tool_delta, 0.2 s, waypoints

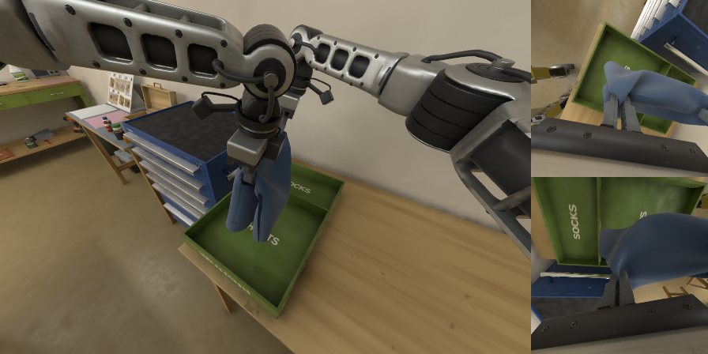R 38 233 465, -22 97 3, -25 -3 -97, 4. L -31 234 285, -15 97 21, 36 -14 92, 8. Base. Head 0 40. Camera 1366, 0 65 76, 100 0 0

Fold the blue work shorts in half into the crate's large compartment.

R460501509506492510496 L553500512498507510498 B500500500
